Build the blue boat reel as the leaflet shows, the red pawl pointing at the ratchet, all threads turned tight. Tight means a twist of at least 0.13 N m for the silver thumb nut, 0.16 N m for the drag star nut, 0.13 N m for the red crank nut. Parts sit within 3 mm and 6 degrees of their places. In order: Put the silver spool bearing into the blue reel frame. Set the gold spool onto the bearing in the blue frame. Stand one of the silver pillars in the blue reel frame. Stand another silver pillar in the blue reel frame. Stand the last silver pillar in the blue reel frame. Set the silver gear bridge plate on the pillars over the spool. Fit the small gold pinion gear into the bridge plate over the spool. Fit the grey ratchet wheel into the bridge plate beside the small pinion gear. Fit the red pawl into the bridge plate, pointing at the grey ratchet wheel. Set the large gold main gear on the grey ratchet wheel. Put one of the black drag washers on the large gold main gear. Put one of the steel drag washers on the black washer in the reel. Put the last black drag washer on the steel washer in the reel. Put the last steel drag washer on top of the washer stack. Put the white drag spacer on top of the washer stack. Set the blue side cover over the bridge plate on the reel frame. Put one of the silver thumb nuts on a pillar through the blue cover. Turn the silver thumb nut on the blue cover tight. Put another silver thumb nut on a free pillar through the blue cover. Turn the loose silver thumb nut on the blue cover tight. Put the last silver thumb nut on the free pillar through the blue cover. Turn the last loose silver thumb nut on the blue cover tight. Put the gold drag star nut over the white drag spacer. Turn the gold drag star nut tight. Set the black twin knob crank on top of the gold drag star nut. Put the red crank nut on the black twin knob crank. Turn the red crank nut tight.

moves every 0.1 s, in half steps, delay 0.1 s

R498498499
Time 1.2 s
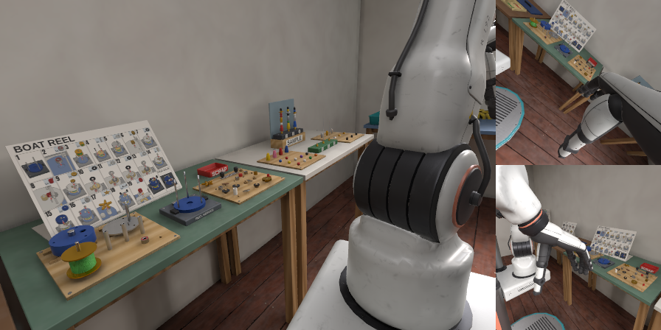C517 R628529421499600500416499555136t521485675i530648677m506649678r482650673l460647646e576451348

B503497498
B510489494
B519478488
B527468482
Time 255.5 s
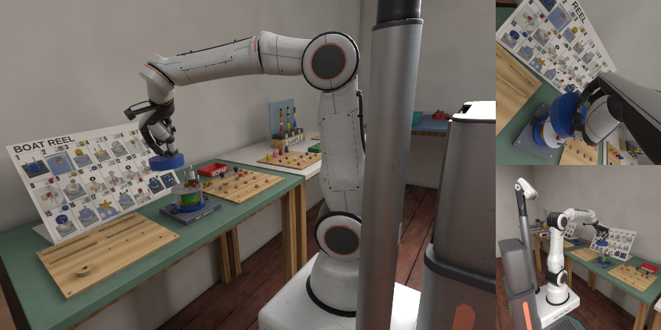C517 R437554466518595524427497568002t524549654i528581657m509564589r486561579l469559572e548495388

R538524522
R517538509
R505546503
R501542502
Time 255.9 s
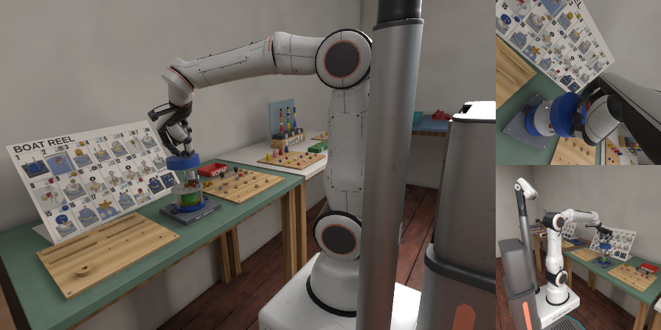C517 R444560470519595524427497568002t524549654i528581657m509564589r486561579l469559572e550495387

R500524500
hold
Rt503515493i500487493
R502498499
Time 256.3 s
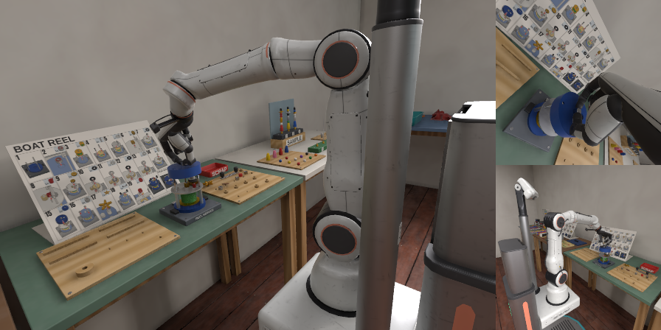C517 R444565470519595524427497568002t524549654i528581657m509564589r486561579l469559572e550495387

hold
R502498499
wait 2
R502500499
R500504500
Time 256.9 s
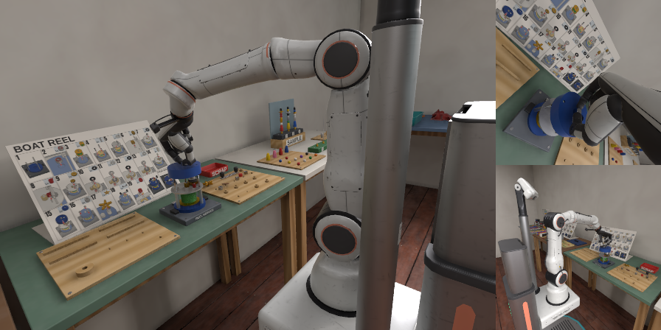C517 R444565470519595524427497568002t525549654i526581656m509564589r486561579l469559572e550495387

R500508500502498499500
R502510499
R502510499
R502510499
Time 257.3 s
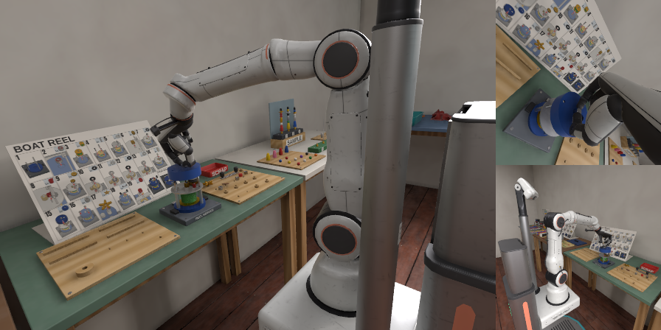C517 R444567470519595525426497568002t525549654i526581656m509564589r486561579l469559572e550495387

R502510499
R502508499
R502508501
R502508501
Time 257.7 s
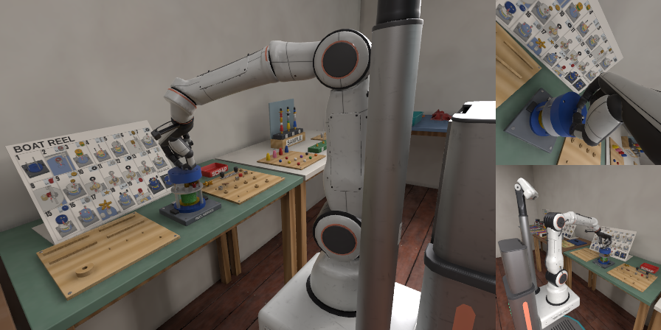C517 R443569470519595525426497568002t525549654i526581656m509564589r486561579l469559572e549495387

R502510499
R502510499
R502508499
R502508499
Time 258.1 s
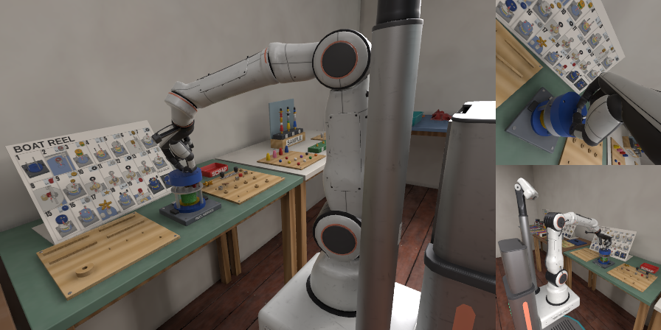C517 R444572470519595525426497568002t525549654i526581656m509564589r486561579l469559572e549495387

R502506499
R502504499
R502504499
R502504499
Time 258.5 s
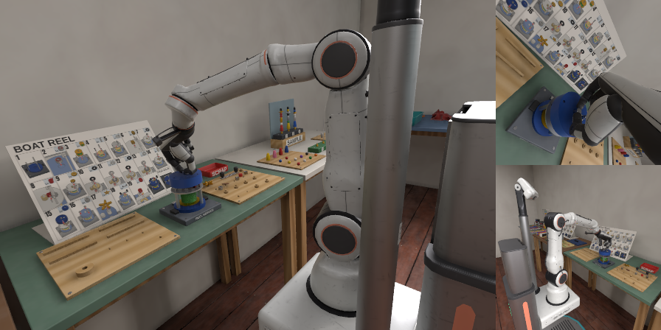C517 R444574470519595525426497568002t525549654i526581656m509564589r486561579l469559572e549495387

R502504499
R502504499
R502506499
R502508501
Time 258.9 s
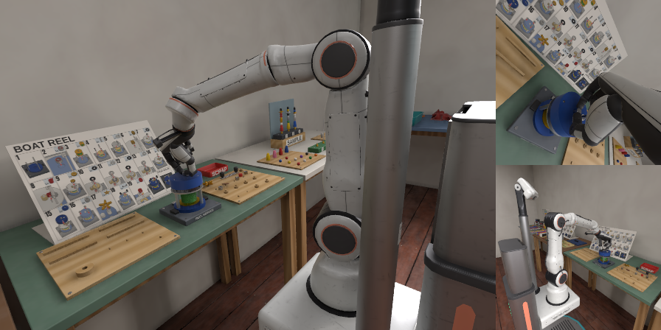C517 R444575470519595525427497568002t525549654i526581656m509564589r486561579l469559572e549495387

R502508501
R502508499
R502506499
hold
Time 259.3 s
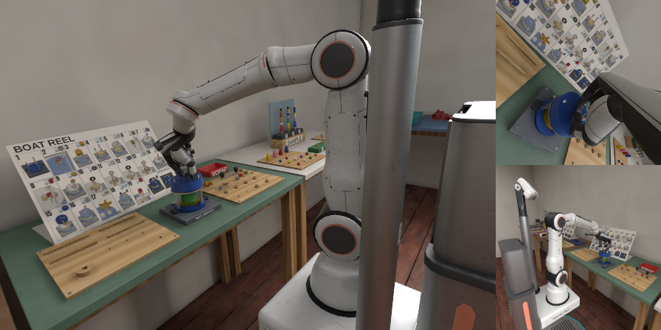C517 R444577470519595525426497568002t525549654i526581656m509564589r486561579l469559572e548495388

hold
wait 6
R500498500
R499500498
hold
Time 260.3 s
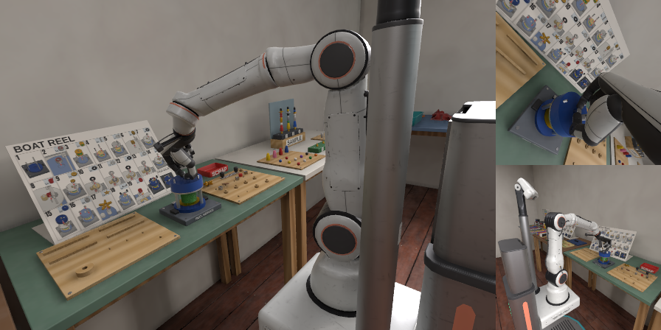C517 R443578470519595525426497568002t525549654i526581656m509564589r486561579l469559572e548495388

hold
Rt501511495i502490495
Rt500504498i500496498
Rt500499500i500501500
Rt500499500i500501500
Rt501498500i500501500
Rt501498500i500502500
Rt500496500i499504500
hold
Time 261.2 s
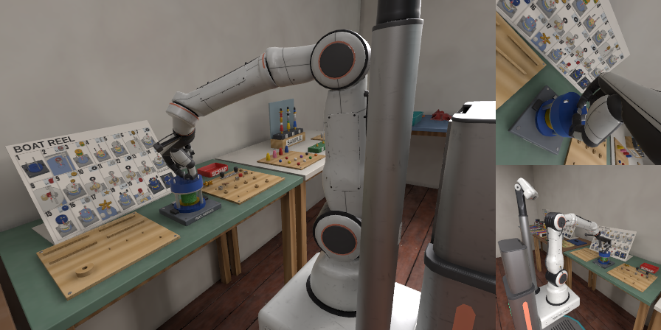C517 R443578470519595525426497568008t525546655i525585657m509564589r486561579l469559572e548495388

Rt500499500
hold
R502496501
R502484501r501500500l499500500
R502466501i500501500m500499505r501498503l500498503
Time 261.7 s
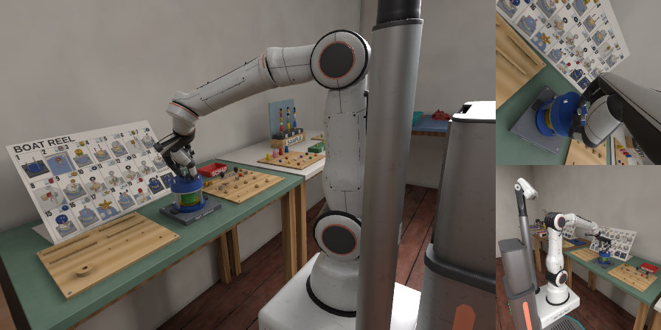C517 R444576470519595525426497568010t525544655i525587657m509564589r486561579l468559572e549495388

R506450507499498502500m500498510r501496505l500499505
R511444515497494503500m500497511r499497509l502498508
R522452533497490503500i500501500m500500508r499500506
R534468550495486504500m500499505r499499504l500500504
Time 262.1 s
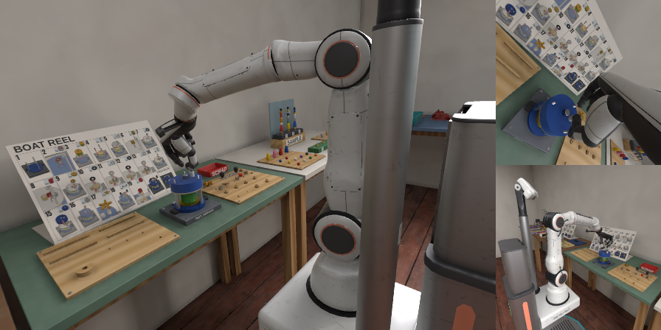C517 R445566474517595525424497564009t525544655i525589657m509561601r486558588l470557580e551495386

R543490566491480505500m500500503r500500503l500500502
R548506575489476505500m500500503r500500503l500500502
R548520577492476507500r500500503
R551526579492476507500r500500503l501499502
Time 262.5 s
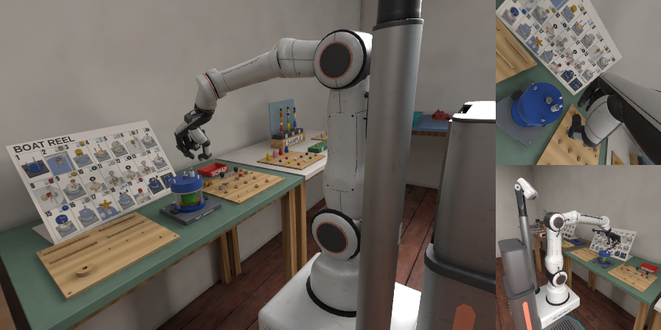C517 R454567489509598520414498551010t525544655i525589657m509561605r486558591l469557583e550495388

R551534579492476507500
R550540581492474507500
R550544581491474505500r500500501
R553552584489474503500
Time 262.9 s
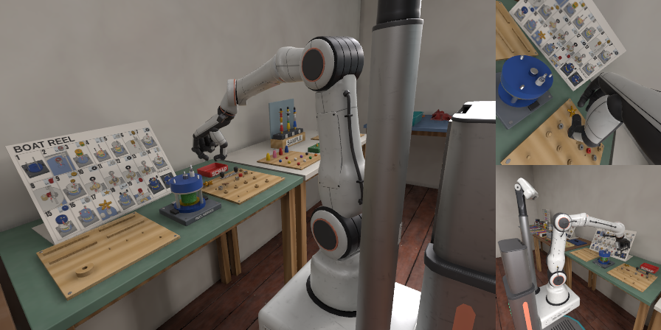C517 R465575506501599514406497533010t525544655i525589657m509561605r486557594l470556584e544496400

R550556583489474503500
R550558581490474503500
R549560579490476503500
R545562574490478501500
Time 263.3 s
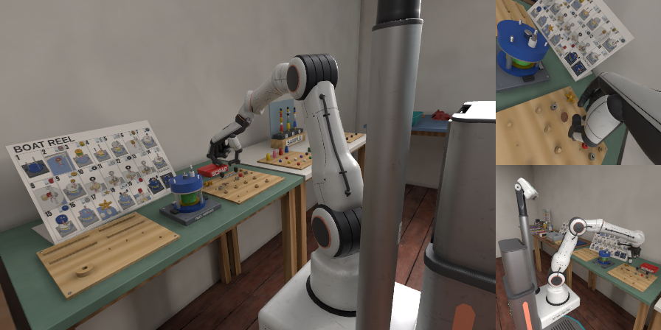C517 R475588523497600505401496514010t525544655i525589657m509561605r486557594l470556584e540504424

R539560566492480500500
R529550548494484500500
R519534528498490499500
R509514510
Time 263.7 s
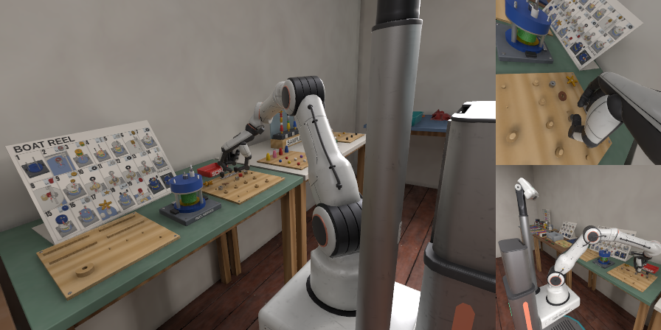C517 R482599534496600499400496502010t525544655i525589657m509561605r486557594l470556584e539514441

R502502499
hold
hold
hold
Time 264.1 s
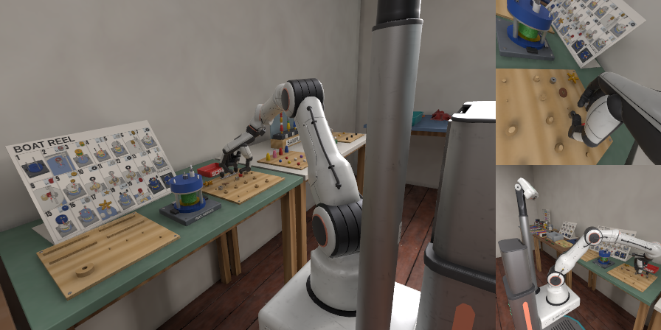C517 R482599535497600499400497502010t525544655i525589657m509561605r486557594l470556584e539515441

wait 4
R499496498
hold
hold
hold
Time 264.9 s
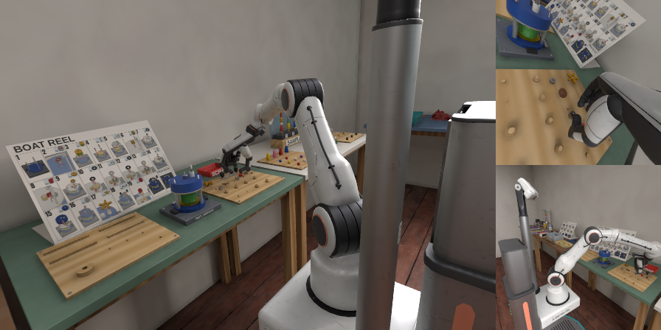C517 R482599535497600499400497502010t525544655i525589657m509561605r486557594l470556584e539514441

R501514498
R501530498
R501536498
R501528498501500502500
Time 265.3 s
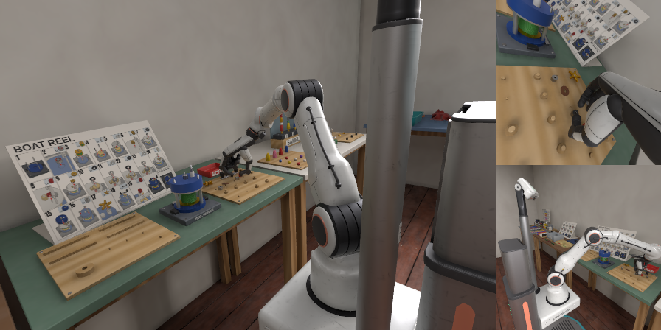C517 R482605534497600499400497502010t525544655i525589657m509561605r486557594l470556584e539515442

R501514498
hold
R501498498500500500500
Rt499502500i500497499
Rt500505500i501494500
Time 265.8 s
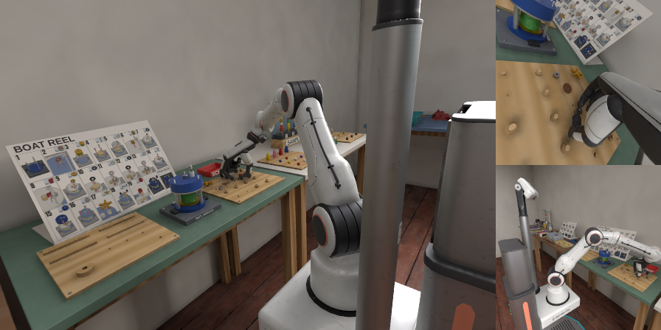C517 R482607534496600499400496502009t525545655i525589657m509561605r486557594l470556584e539516442

hold
Ri500495500
Rt500499499i500499499
Rt500501498i500497498m500500498r500500498l500500498
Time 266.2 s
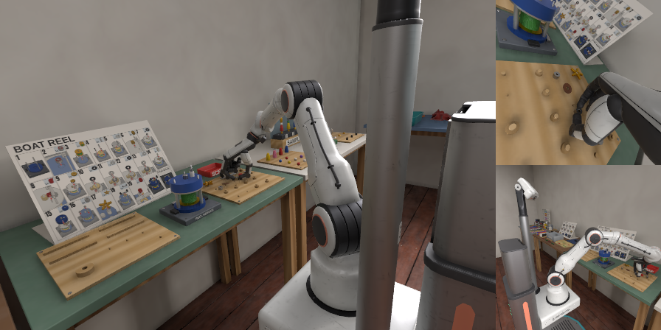C517 R482607534496600499400496502004t525547655i525585657m509561605r486557594l470556584e539516442

Rt500504498i501495497m500500495r500500496l501500496
Rr500500496l501501496
R499496498t501506498i501495498m500500495r500500496l501501496
Rm500500496r500500496l501501497
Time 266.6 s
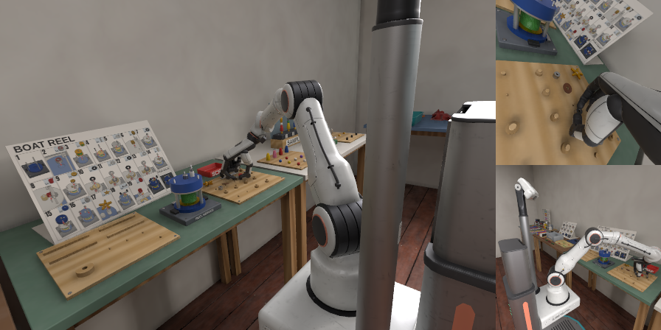C517 R482607534496600499400496502003t524548654i526583656m509562599r486557589l470556580e539516442

Rm500500496r500500496l501501497
Rm500500496r500501496l500501497
Ri501495498m500500496r500501496l500501497
R501496498m500500496r499501496l500501497
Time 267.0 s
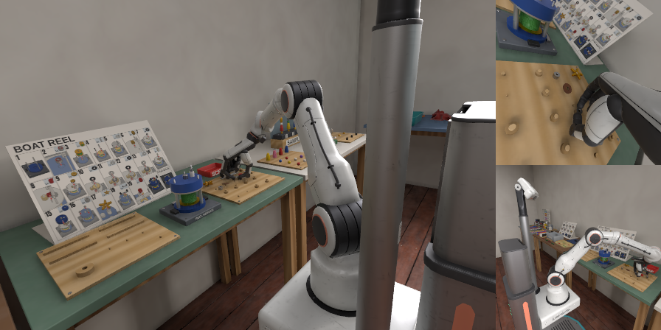C517 R482607534496600499400496502003t524549654i526583656m509562594r486558584l470558576e539516442

R501482498m500501496r499501496l500501497
R499466496
R490452486500494500500m500502498r500502498l500501499
R478446469500488500500
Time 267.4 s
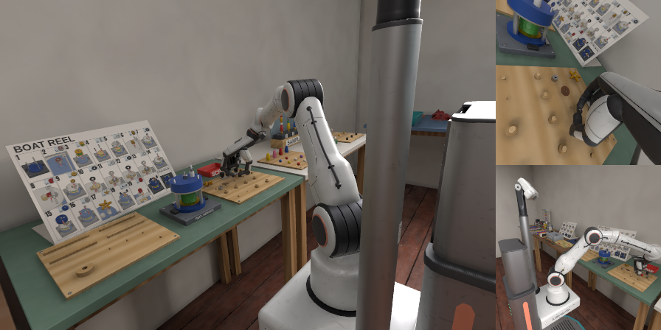C517 R481601533496600499400496501003t524549654i526583656m509563590r486559580l469559573e539514441

R462440449500482500500
R449436434500476500500r499502499
R442440426499472498500
R438442420498470501500
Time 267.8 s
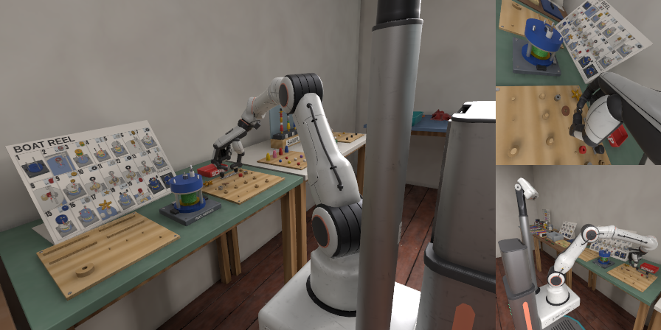C517 R471588520496600499401496484004t524549654i526583656m509564589r485561580l469560572e536510434

R438448420498472501500
R438450419498470501500
R435452417498470501500
R436458419498470499500
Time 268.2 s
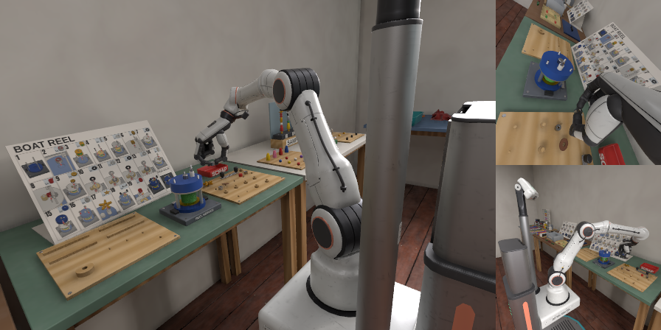C517 R457577504496600499407496463004t524549654i526583656m509564589r485561580l469560572e532508428

R432462414496468501500
R435468415496468501500
R440478420498470501500
R448490432498476501500
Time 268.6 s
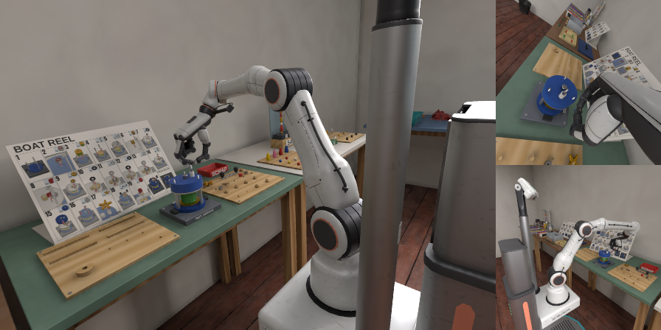C517 R443570486497600498419496442004t524549654i526583656m509564589r485561580l469560572e526507425

R468506457498484501500
R483516478
R495514491498498501500
hold
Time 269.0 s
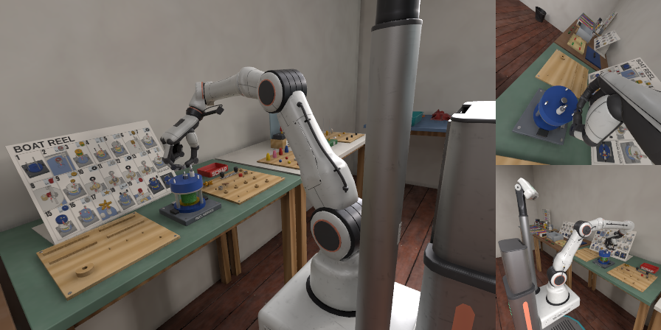C517 R438573480498600497423496436004t524549654i526583656m509564589r485561580l469560572e523508424

hold
hold
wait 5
R502498501
hold
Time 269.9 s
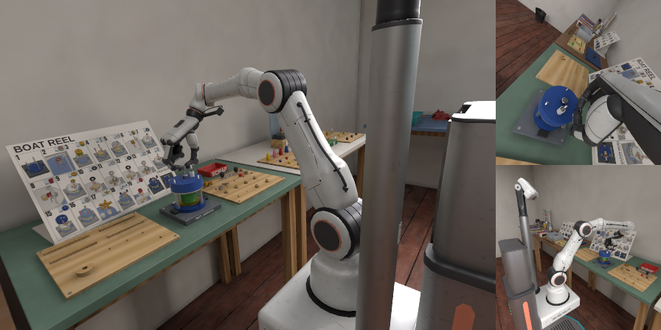C517 R438573480497600496423496436004t524549654i526583656m509564589r485561580l469560572e523508424

hold
hold
R501502498
R502504499499500498500
R502506499
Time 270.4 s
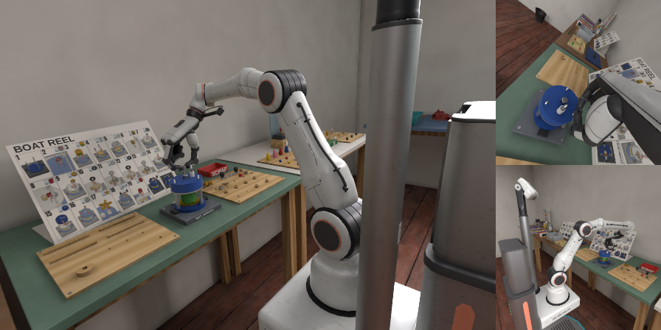C517 R438573480497600496423496436004t524549654i526583656m509564589r485561580l469560572e523508424

R502508499
R501508498
R502506499
R502506499
